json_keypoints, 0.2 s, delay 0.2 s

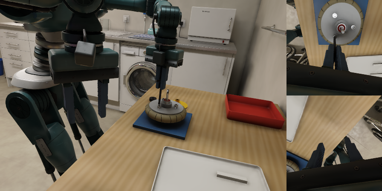R 307 -410 182, 0 0 -100, -77 -64 0, 49. L 426 -108 152, -1 -1 -100, 92 -39 -1, 5. Base. Camera 463 -737 371, -14 91 -38, 98 17 6
{"right": {"points": [307.5, -410.0, 302.3, 333.4, -388.5, 182.1, 280.5, -432.2, 182.5]}, "left": {"points": [426.8, -107.6, 272.0, 437.3, -113.4, 152.0, 414.0, -103.5, 152.1]}, "base": [0.0, 0.0, 0.000]}

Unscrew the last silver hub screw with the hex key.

{"right": {"points": [307.5, -409.9, 302.4, 333.4, -388.4, 182.2, 280.4, -432.1, 182.6]}, "left": {"points": [424.9, -104.0, 271.8, 426.4, -114.7, 151.9, 421.7, -95.3, 151.8]}, "base": [0.1, 0.0, 0.000]}
